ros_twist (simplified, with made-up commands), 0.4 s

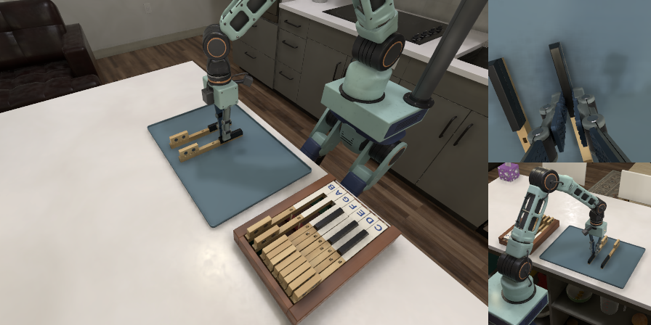R 502 -117 45, 0 1 -100, -5 100 1, 11. Base. Camera 770 459 562, -35 -60 -72, -86 51 -1

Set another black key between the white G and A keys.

twist: {linear: {x: 0.000, y: 0.000, z: 0.049}, angular: {x: 0.00, y: 0.00, z: 0.00}}
gripper: {position: 0.000}
cmd_vel: {linear: {x: 0.000, y: 0.000}, angular: {z: 0.000}}
